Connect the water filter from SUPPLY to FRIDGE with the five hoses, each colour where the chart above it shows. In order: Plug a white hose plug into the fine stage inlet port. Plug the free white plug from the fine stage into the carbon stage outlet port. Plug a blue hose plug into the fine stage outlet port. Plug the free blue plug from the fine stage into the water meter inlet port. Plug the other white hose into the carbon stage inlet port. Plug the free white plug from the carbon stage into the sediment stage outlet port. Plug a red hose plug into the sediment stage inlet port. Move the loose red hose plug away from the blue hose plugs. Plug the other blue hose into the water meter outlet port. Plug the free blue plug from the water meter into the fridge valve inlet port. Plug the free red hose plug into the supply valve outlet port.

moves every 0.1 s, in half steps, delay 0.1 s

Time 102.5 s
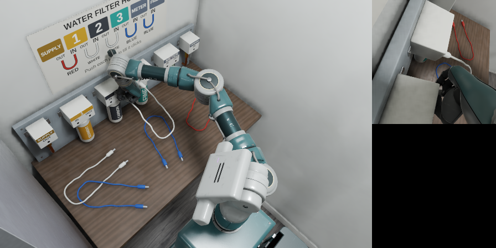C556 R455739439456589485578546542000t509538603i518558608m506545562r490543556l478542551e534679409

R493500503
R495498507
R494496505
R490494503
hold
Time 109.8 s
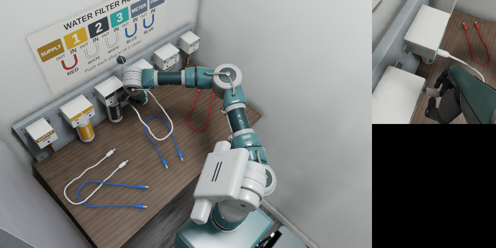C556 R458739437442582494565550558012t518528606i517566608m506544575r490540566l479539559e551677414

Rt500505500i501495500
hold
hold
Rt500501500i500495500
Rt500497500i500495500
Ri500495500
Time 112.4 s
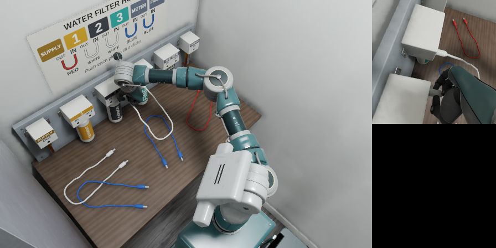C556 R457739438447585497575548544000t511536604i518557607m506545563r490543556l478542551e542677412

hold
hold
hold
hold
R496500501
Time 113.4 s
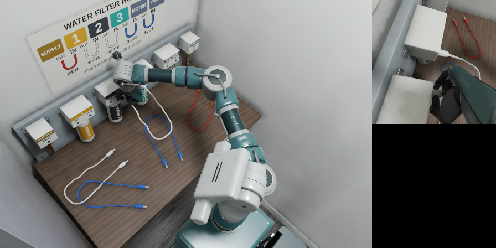C556 R456739439447585497575549544001t512536605i518557608m506545563r490543556l478542551e542677412

hold
hold
R502500496t506519489i504482488
R500500497t502507497i501493497
Rt500499500i500499500
R505502493i500501500
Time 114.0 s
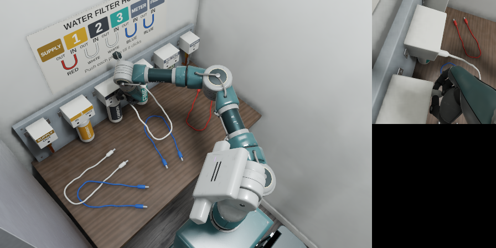C556 R456739439447585497575549544001t512535605i519557608m506545563r490543556l478542551e543677412

R516498485t501498499i500501499
R528492475t500498500i500502499
R542482466500504500500t500495500i499506499m500499502r500499501l500499501
R546476458496510501500t502492500i499509499m500499505r500499502l501498503
R533490443488526502500t503495500i499507500m500500506r500498506l500498505
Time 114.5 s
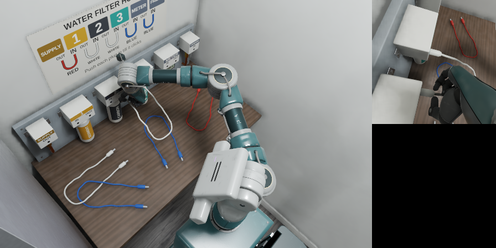C556 R461737435447585498576549544007t513531606i518561608m506545563r490543556l478541551e548675413

R517508428483542501500t503498500m500500506r500499504l500499503e500498500
R506522418479554499500t502501500m500500506r500499507l500500502e488502497
R504524418477558500500i500499500m500499505l500500502
R506526418478560497500t501500500m500499504
R505524419478558495500r500500502
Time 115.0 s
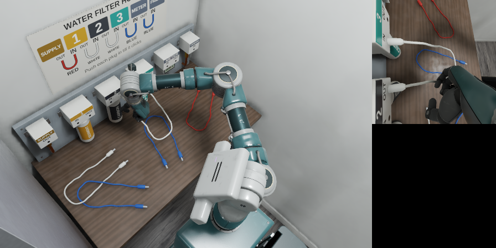C556 R466739419446584505584553507014t516527606i517568608m506544572r490541564l478540556e550675413

R505524419480558491500l501500502
R503526421481558489500
R504530422482558487500
R504532425482558484500l500500501
R505538429484558480500
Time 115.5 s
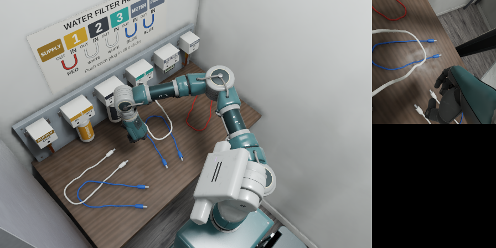C556 R467746400458590516579544457014t517527606i517567607m506543574r490541566l479539559e544678413

R503540433486556476500e460518488
R503546433487556474500
R502546435489556473500
R503546436489554470500
R504544438489552468500
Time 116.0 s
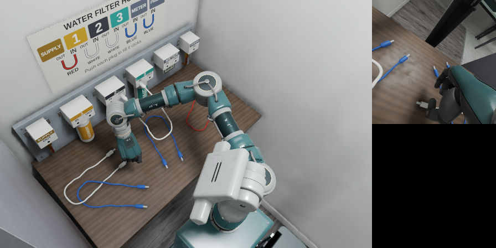C556 R469757384487597518554523419014t517527606i517567608m506543574r490541566l479539559e534684410

R504546438491550466500
R504546438491550463500
R503544439491546463500
R503540443493542465500
R504534453495536471500
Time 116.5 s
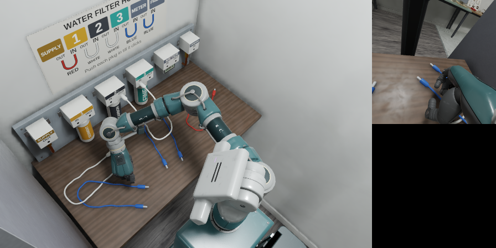C556 R471768368523597508518504402014t517527606i517567608m506543574r490541566l479539559e525693406

R503528465497528477500
R501516479498516488500
hold
hold
hold
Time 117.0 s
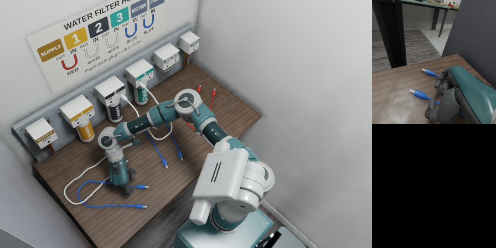C556 R472774360540592499498500400014t517527606i517567608m506543574r490541566l479539559e522699404

hold
hold
R513512497
R526524494
R531532493
R523530494
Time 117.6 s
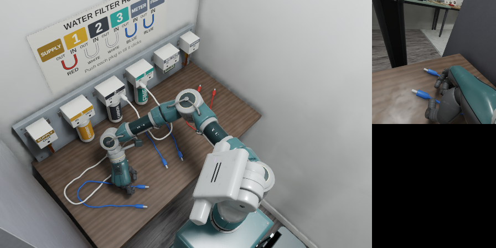C556 R475776360540592499498500400014t517527606i517567607m506543574r490541566l479539559e524700405

R515528496
R510526497
R507522497
R506520498
R503514498
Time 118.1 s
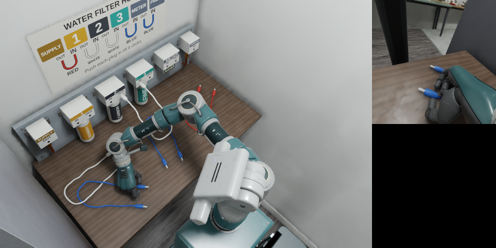C556 R479783360540592499498500400014t517527606i517567607m506543574r490541566l479539559e525703405

R500506497
Rt500500501
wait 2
Rt500505501i500496501
hold
Ri501495500
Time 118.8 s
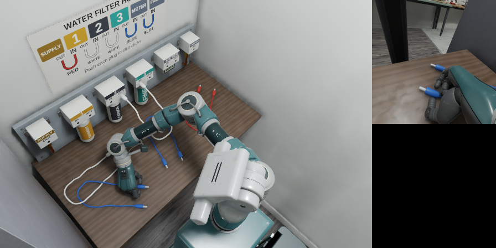C556 R479784360539592499498500400011t518528606i517565608m506543574r490541566l479539559e525704405

Ri501495500
Rt499502500i500495500
Ri500495500
Rt499503500i500495500
Rt500502499i501497499
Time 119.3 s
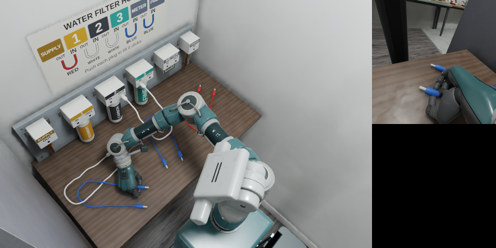C556 R479784360539592499498500400005t518532606i518559608m506543574r490541566l479539559e525704405

Rt501510495i502491494m500500497r500500498l500500498
R502504499502500499500t501517491i503485490r500500497
Rt501518490i503484489m500500497l501500497
Rt501518490i503483490m500500497r500500497
Rt502518491i503483490m500500497r500500497l501501498
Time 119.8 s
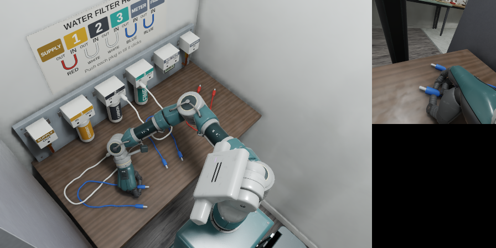C556 R479785360540592499498500400002t518534605i519557606m506543571r490540563l479539557e525704405

Rm500500497l500501498
Rm500500497r500500497l500500498
R498498497t502518490m500500497l500500498
R488478497500498500500m500500497r500500497l500501498
R476454499501496502500
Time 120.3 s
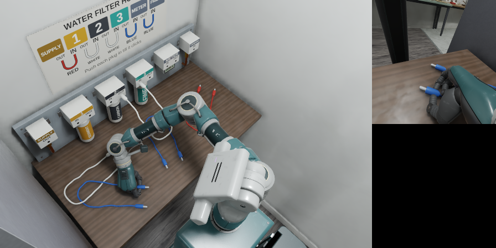C556 R479784360540592499498500400001t518534606i519557607m506544566r490540559l479540554e525704405

R470432498503488507500t502514492i503486492m500500497r500501497l500501498
R472422494507480512500t501510495i502490495l500501498
R478412492511466520500t501507496i502492496m500501498
R480402491516456526500t501507497r499501499
R481398492517448530500m500501499
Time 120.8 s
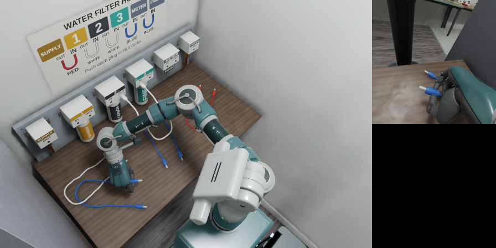C556 R472766360529595511516506401002t518534606i519558608m506544563r491541556l478542551e522694404

R481396492517448530500
R483398491517448528500e496418483
R483398491520448528500
R481396492523448525500
R481394492524450524500
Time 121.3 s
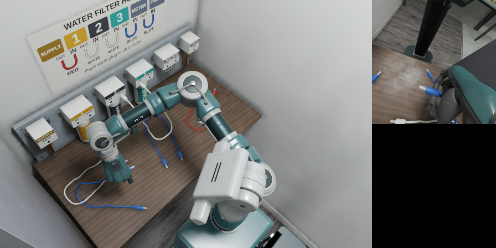C556 R466740359494595531552530420003t518534606i520558608m506545562r490542556l478542551e521673400

R481392492525450521500
R481390492527450522500
R479390493531452519500
R478388492532454518500
R478388492534454517500
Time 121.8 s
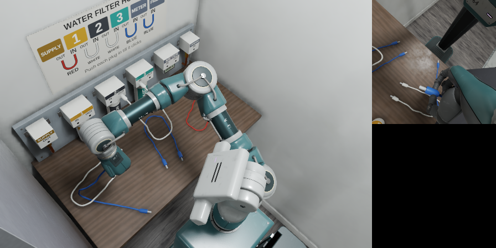C556 R460713359461582543571556458003t518534606i520558608m506545562r490542556l478542551e522655393

R479388493535456515500
R479388493538458513500
R479388493538460513500e519440454
R479390493541462513500
R482392497541464513500e531440452
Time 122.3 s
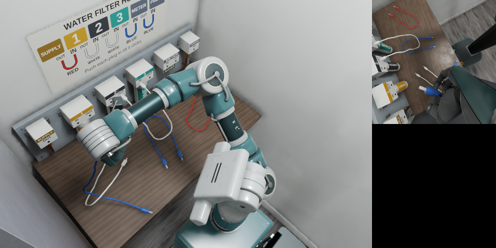C556 R453684358435561545571571505003t518534606i520558608m506545562r490542556l478542551e526639383

R488402502539468510500e539440456
R499416511536474507500e546452471
R515436522529478505500
R526456533525482503500
R541476544518488501500
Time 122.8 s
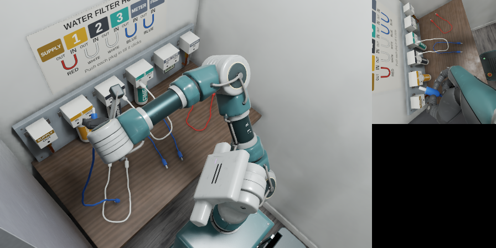C556 R452662360421543543560568543003t518534606i520558608m506545562r490542556l478542551e536627375

R552496553514494499500
R567512562507498497500
R576526570505502493500t502508496i500491495m500500501r500501500
R580532574502504493500t503510495i501489494e579526554
R580534574501506492500t503512494i502487493e583530549
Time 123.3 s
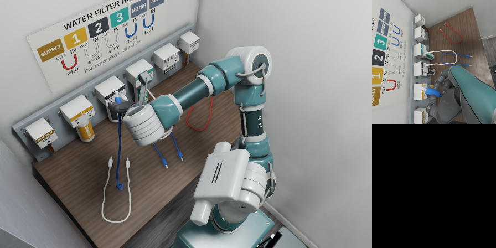C556 R468664376420541544560562551003t519534606i518558608m506545562r490542556l478542551e552629386

R580532572502506493500t502514493i503486492e584536548
R581534573502504493500t501516492i503485491e586544547
R581534573501504492500t501518490i503484489e588550543
R580534574501504492500i504483489e590554536
R579534573502506493500
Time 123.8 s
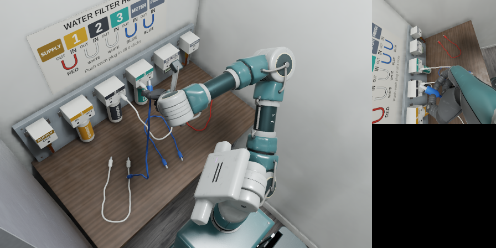C556 R488672396424545547565558550002t520534606i519557607m506545563r490543556l478542551e574638398

R580532572502504493500
R580536572503504490500
R577538571501502492500
R572546565500500490500e586578505
R569554558497496487500
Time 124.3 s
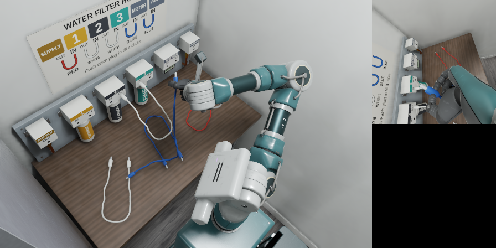C556 R508682415428549549569553549001t520535606i519557607m506545563r490543556l478542551e596656404

R564562548495492484500
R558570543492488483500
R553582537489484483500
R548590531487480480500
R540592527485478478500
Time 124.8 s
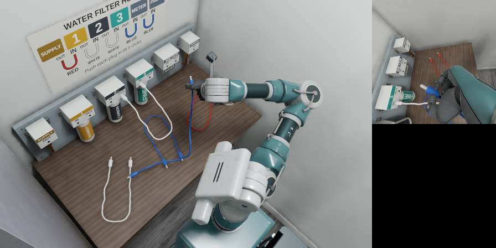C556 R523700427431562538571546553001t520535606i519557607m506545563r490543556l478542551e614676403

R528592526484476480500
R512586528483478482500
R497580531483480482500
R476566537486484486500
R457558542486486488500
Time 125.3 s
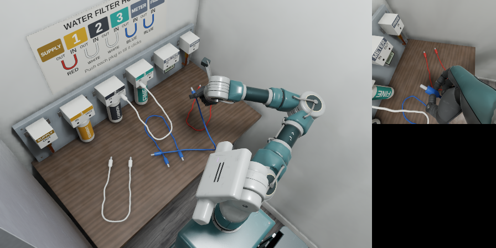C556 R528723434437576515567543560002t520534606i518557608m506545563r490543556l478542551e621688400

R439546549485490491500e439456536
R426538551487492493500e420450541
R413528554489494496500e403452542
R406524555489496499500i504482487e395462538
R409520552489498499500
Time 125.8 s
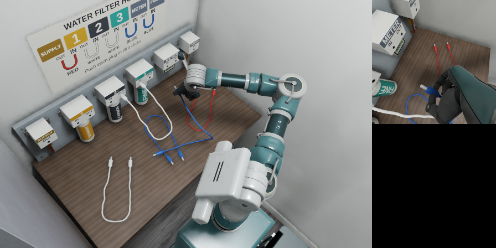C556 R510734447442581501565546560002t520534606i518557608m506545563r490543556l478542551e604678409

R418516545490498500500
R437512533493498501500
R455508523494498499500
R476502512t500516492i504484489
Rt499514493i503485491m500500499
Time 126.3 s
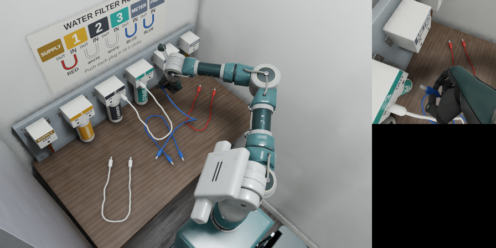C556 R494739456443582493564550558002t520534606i519557607m506545563r490543556l478542551e582674414

Rt499512494i503487492
Rt499508496i502491495r500501499
hold
Ri502491495
hold
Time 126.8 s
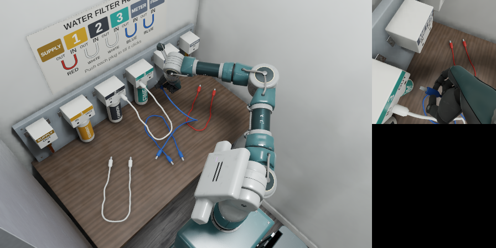C556 R493738457443582493564550558003t518534606i519558608m506545562r490543555l478542551e581674415

hold
hold
hold
hold
hold
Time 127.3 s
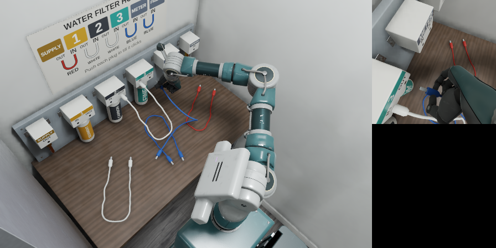C556 R493738456443582493564550558003t518534606i519558608m506545562r490543555l478542551e581674415

hold
hold
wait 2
R489500506504502505500
R481502515509502508500
R477502519512502511500
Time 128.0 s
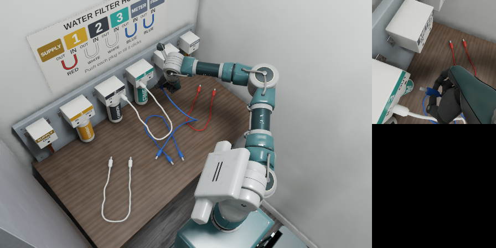C556 R493738457442581494564550558003t518534606i519558608m506545562r490543555l478542551e581674415

R478502517510502510500
R481500515
R482498512502502503500
R483498511
R486498511501500502500
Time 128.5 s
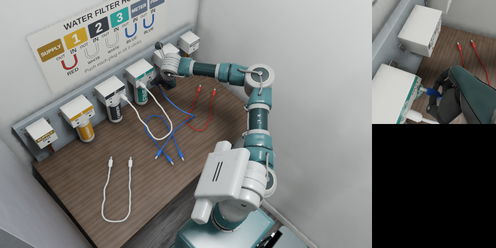C556 R487739462437577500562551560003t518533606i519558608m506545562r490543555l478542551e578675415

R492498506
Rt502509496i501490493m500500501
Rt503511495i502488492
Rt503513494i503486491
Rt503515493i503485490
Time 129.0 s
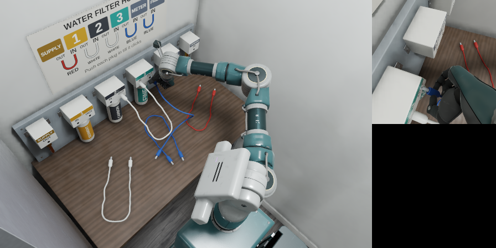C556 R486739464436577500561551560003t517534606i518558608m506545563r490543555l478542551e576676416

Rt504516492i504483489
Rt504518490i504482487
R499498498
R500498497
R505498493
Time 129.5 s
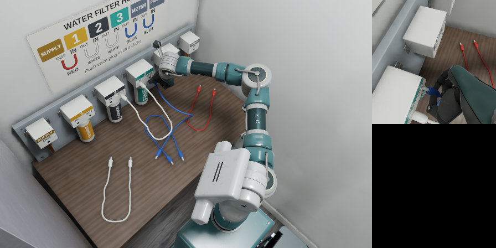C556 R486739464436577500561551560002t518534605i518558607m506545563r490543555l478542551e576676416

R511498488
R516500482t503517491i504482488
R517498479t501513495i503486492m500501499e516494498
R512498486t501508497i502490494l500500499
Rt501507497i502491495
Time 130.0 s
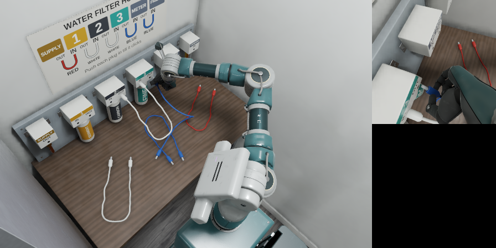C556 R488739462436577500561551560002t519534606i518557607m506545563r490543555l478542551e579675415

Rl500501500
Rt500508497l500500501
hold
hold
R500498497500496500500
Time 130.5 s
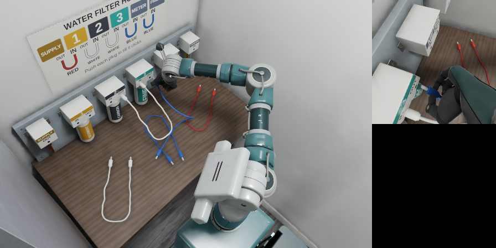C556 R489739461436577500561551560004t519533607i519557608m506546562r490543555l478542551e579675415

R499498498503492500500
R498498501503488500500
R498498501501486502500
R498498501501486502500
R497498500502488503500
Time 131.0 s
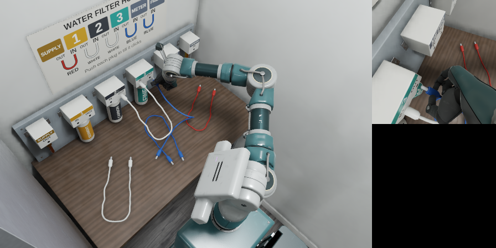C556 R488739461436577496557550565004t519533607i519557608m506546562r490543555l478542551e580675415

R494498502502490503500
R491498505501494502500
R489498509
R488498507
R492498506
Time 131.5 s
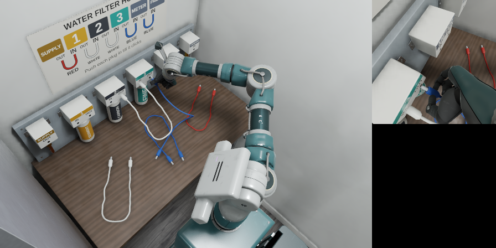C556 R487739463435576492551551570004t519533607i519557608m506546562r490543555l478542551e580676415

hold
Rt502510495i502490494m500499501
Rt502512494i502488493
Rt502514492i502486491
Rt502516491i500484489
